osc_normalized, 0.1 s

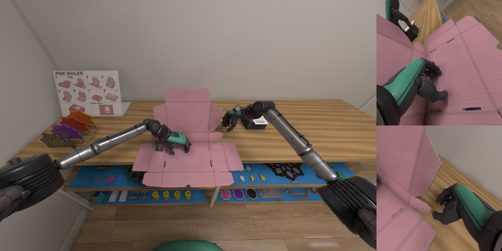R 615 -204 91, -6 23 -97, 97 26 1, 26, tips 15 27 124, 21 68 125, 4 67 125, -12 68 122, -27 70 109. L 511 43 17, 2 0 -100, -25 97 -1, 52, tips 15 -14 124, 21 -80 126, 4 -81 125, -12 -81 122, -28 -83 109. Base. Head 0 37. Camera 120 0 547, 75 0 -67, 0 -100 0

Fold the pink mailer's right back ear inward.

[0.000, 0.032, -0.069, 0.000, 0.000, 0.000, 0.46, 0.000, 0.000, 0.000, 0.000, 0.000, 0.000, 0.000, 0.000, 0.000, 0.000, 0.000, 0.000, 0.000, 0.000, 0.000, 0.001, 0.000, 0.005, 0.000, 0.000, 0.000, -0.02, 0.000, 0.000, 0.000, 0.000, 0.000, 0.000, 0.000, 0.000, 0.000, 0.000, 0.000, 0.000, 0.000, 0.000, 0.000, 0.000, 0.000, 0.000, 0.000, 0.000]
